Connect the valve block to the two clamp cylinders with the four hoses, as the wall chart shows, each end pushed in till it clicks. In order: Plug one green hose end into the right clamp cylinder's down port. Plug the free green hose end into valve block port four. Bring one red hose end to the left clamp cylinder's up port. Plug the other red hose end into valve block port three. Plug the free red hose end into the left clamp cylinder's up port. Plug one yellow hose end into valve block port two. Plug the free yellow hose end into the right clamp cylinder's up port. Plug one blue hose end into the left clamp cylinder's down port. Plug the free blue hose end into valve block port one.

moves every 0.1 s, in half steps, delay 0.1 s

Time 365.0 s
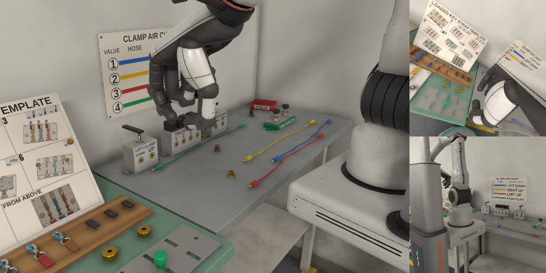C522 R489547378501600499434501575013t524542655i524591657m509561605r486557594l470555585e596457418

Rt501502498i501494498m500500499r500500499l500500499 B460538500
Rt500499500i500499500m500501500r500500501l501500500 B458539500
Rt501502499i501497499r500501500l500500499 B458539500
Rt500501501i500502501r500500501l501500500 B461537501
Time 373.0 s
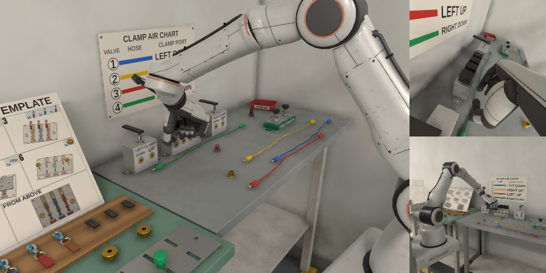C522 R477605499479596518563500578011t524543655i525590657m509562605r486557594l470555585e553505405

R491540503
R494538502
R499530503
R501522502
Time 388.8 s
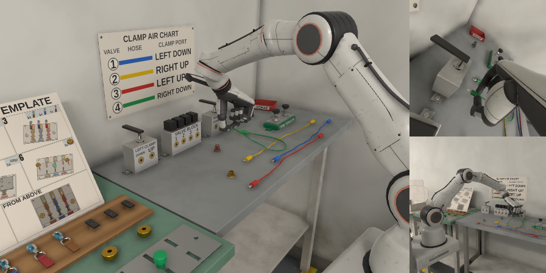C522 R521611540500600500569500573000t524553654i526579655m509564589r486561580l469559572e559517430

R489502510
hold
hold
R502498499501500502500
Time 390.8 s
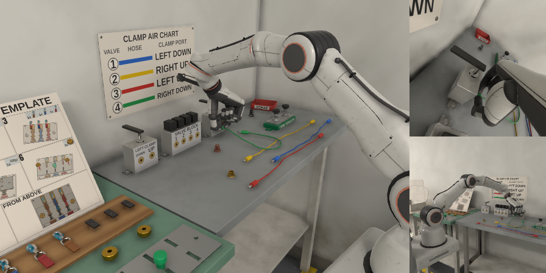C522 R514612546498600500569501572000t522554653i526580656m509564589r486561580l469559572e554527436

R486496507
hold
hold
R497496499t505514493i503486492
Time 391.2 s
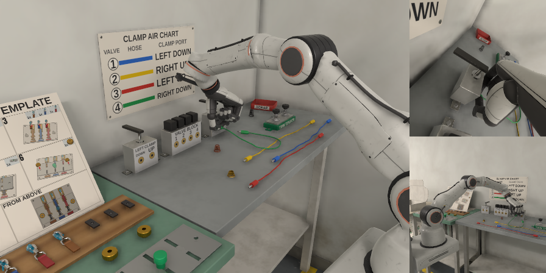C522 R513612547498600501570501572000t519554653i526580656m509564589r486561580l469559572e553528436

R504498494t501500500i500499500
R506498494t500499500i500501500
Rt499499500
R503500497499500498500t499499499i500501499
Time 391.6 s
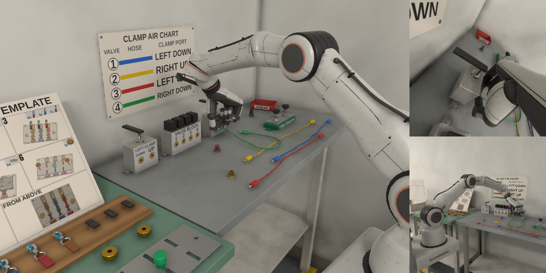C522 R513612546498600501569501573000t520553654i526582657m509564589r486561580l469559572e554526435

Rt500498499i500502499
Rt502495500i499504500m500499506r500498505l501498504
Rt504494501i499504500m500499508l500498504
R501496497t504497501m500499508r500496506l501497505
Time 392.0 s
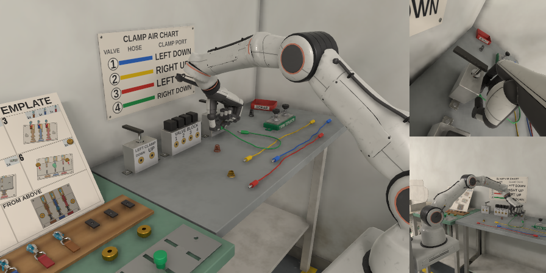C522 R513612546499600501569500573003t520550653i525585656m509563590r486560581l469558573e554527435

R503488497t502499501m500500509r500498507l501499506
R508474493i500499501m500499507r500499506l501499505
R521458488t501497500i500503500m500499505r500501505l501500505
R538448482500496500500m500500503r500500503
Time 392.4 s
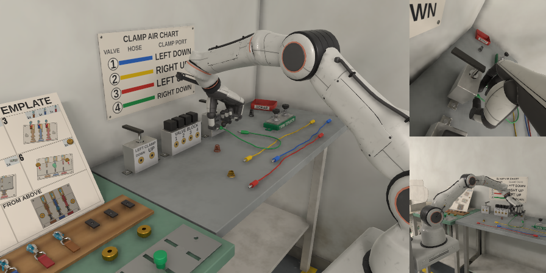C522 R514610546499600501569500573007t524546654i525587656m509562602r486557590l470556581e555525435

R556444478500492500500r500500503l500500502
R572444475500488500500l500500501
R578452486499478498500
R576468505497464499500
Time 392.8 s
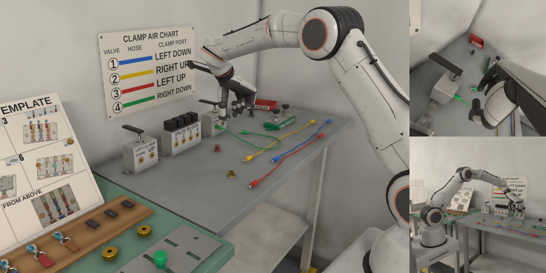C522 R525599541499600501564500576011t525544654i525590656m509562605r486557594l470555584e564512427

R569494523497456499500
R562520532499458498500
R552542533501466497500
R539554527502478499500
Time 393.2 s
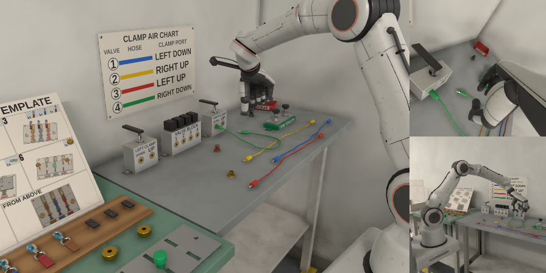C522 R540597545500600499539501592011t525543654i525590656m509562605r486557594l470555584e575504423

R527552516500488500500
R516540509
R508522506503498501500
hold
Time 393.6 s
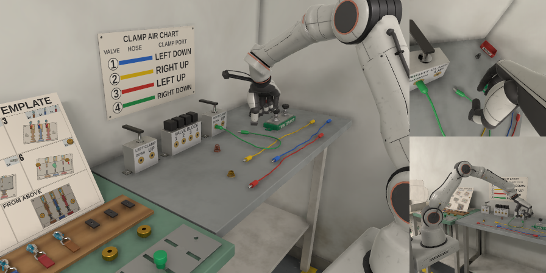C522 R547608550500600499528501596011t525543654i525590656m509562605r486557594l470555584e577506427

hold
hold
hold
R486512503
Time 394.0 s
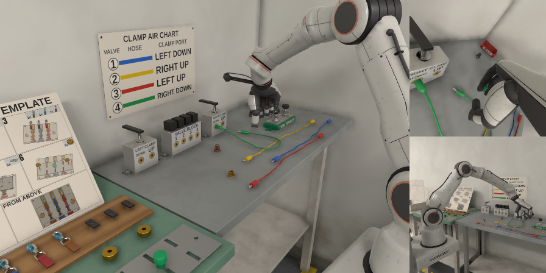C522 R547609550500600500528500596011t525543654i525590656m509562605r486557594l470555584e577506427

R473524507
R467536507
R470538506
R480534505
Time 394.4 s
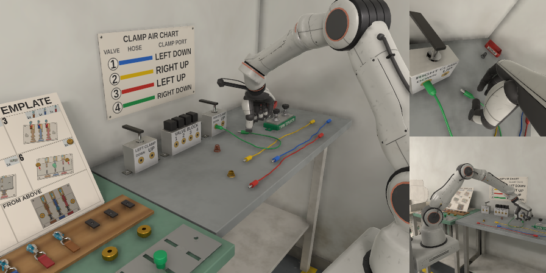C522 R541615552500600499528501596011t525543654i525590656m509562605r486557594l470555584e575510430

R490526501
R496512499
R499504498
R499502498500498500500
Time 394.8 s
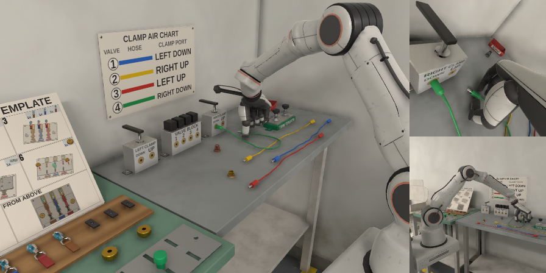C522 R539619552500600500528500596011t525543654i525590655m509562605r486557594l470555584e572512432

Rt500503500i500499501
Rt500505500i500497501
hold
Ri500496501
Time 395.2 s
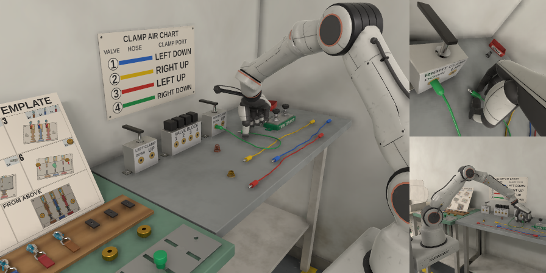C522 R539619553500600500527500596007t525547654i525588656m509562605r486557594l470555584e573512432

Rt500502501i500496501
Ri500496501
Rt499503500i500496501
Rt500503500i501496501
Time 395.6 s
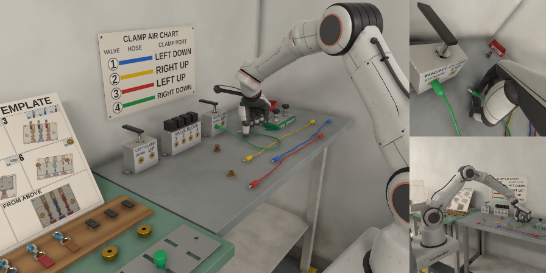C522 R539619553500600500527500596002t525549655i525584656m509562605r486557594l470555584e573512432

Rt500504500i501496501
Rt501504497i501496498r500500499
Rt502515491i502486491m500500497r500500496l501501497
Rt504525485i505477485m500500495l501501496
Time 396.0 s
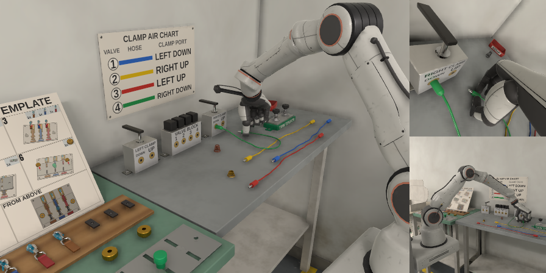C522 R539619553500600500527500596000t525551654i526581656m509562605r486557593l470555584e573512432

Rt504527484i505475484r500500496
Rt504527485m500500495r500500496l501501496
Rm500500496r500500496
Rt504526486i505474485m500500496r500501496l500501497
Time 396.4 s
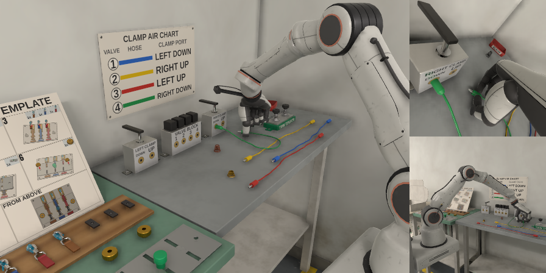C522 R539620552500600500527500596000t525554653i527581655m509562598r486557588l470557579e572512432

Ri505474484m500500496r500501496l500501497
R501496497m500500496r500501496l500501497
R501482491500502500500m500500496r499501496l500501497
R500466481500504500500m500501496l500501497
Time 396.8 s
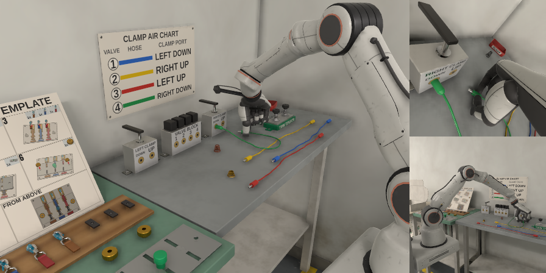C522 R539619552500600500527500596000t524554653i526580655m509562593r486558583l470558575e572512432

R496456453502510499500r499502498
R493458424500516500500
R488458409500518500500
R481456407498520501500m500501499r500502499
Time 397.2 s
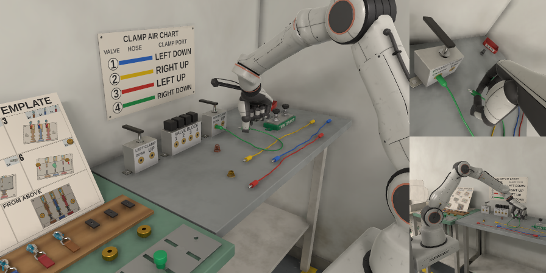C522 R538611541499600501536499593000t524554653i526580656m509563590r486560580l469559572e573506424

R460460427497526499500
R437468452497528499500
R425482456497528499500
R430490446497526499500
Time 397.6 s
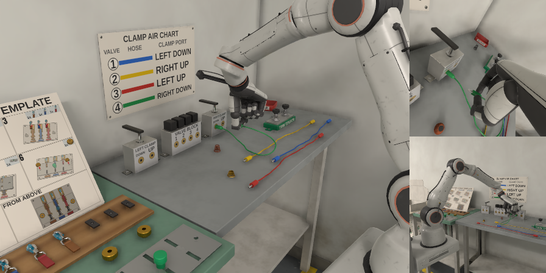C522 R528603527499600501553499585000t524554653i526580656m509564589r486561580l469559572e571501415

R445494434497522499500
R464496432498516501500
R478498442496512501500
R488498460496508501500
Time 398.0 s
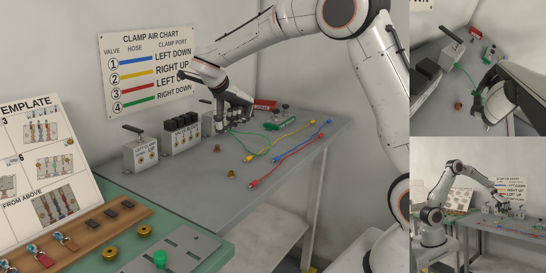C522 R517602513500600501565499576000t524554653i526580656m509564589r486561580l469559572e565502412

R495498479
hold
hold
hold
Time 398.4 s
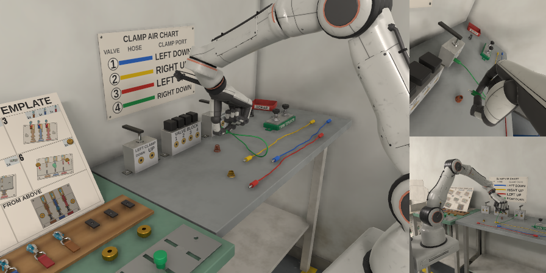C522 R516602509500600500567500574000t524554653i526580656m509564589r486561580l469559572e564501410

hold
hold
R488508508
R475518519
R464530530
